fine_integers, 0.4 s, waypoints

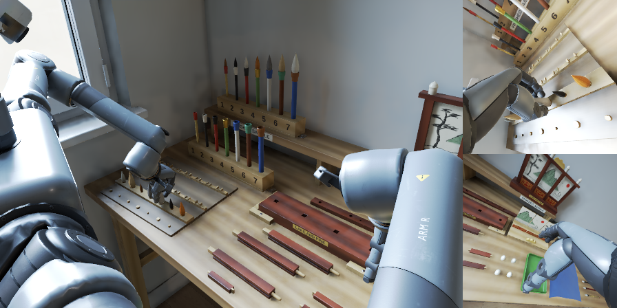R 538 -279 262, 0 0 -100, 100 0 0, 96, tips 17 -13 122, 29 106 123, 6 107 125, -18 107 121. L 366 397 46, -18 27 -95, -82 -57 0, 17, tips 16 -28 124, 25 -64 124, 6 -60 125, -13 -40 67. Base. Camera 113 -542 711, 41 77 -49, 87 -49 -5
53809,-27947,26249,-22211,-22212,-3,9600,1683,-1274,12192,2906,10598,12349,560,10701,12461,-1797,10680,12108,36611,39688,4555,-26230,13642,4293,1710,1650,-2823,12376,2505,-6390,12442,560,-5976,12469,-1311,-4025,6670,0,0,0

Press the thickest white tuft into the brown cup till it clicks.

53815,-27942,26244,-22209,-22212,-2,9600,1682,-1267,12194,2905,10594,12350,560,10697,12462,-1797,10676,12109,36618,39681,4733,-26232,13650,4294,0,1772,-4063,12071,2405,-5792,12347,560,-5677,12273,-1311,-4025,6370,2,0,2
